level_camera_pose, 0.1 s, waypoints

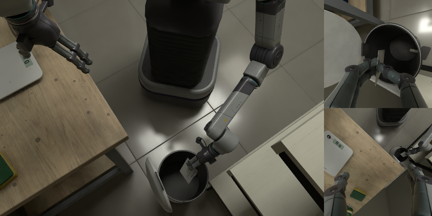R -249 536 325, 0 100 0, 98 0 -20, 126, tips 0 -75 146, 12 74 147, -12 74 147. L 132 1211 180, -52 81 -29, 70 59 39, 0, tips 0 7 143, 12 -4 146, -12 -4 146. Camera 1654, 0 94 35, 100 0 0
R438634331500600500598500480126t500500500i500500500m500500500 L533803295448581471570559539000t500500500i500500500m500500500

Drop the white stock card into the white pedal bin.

L533800294447580472570560539000t500502500i500497500m500496500
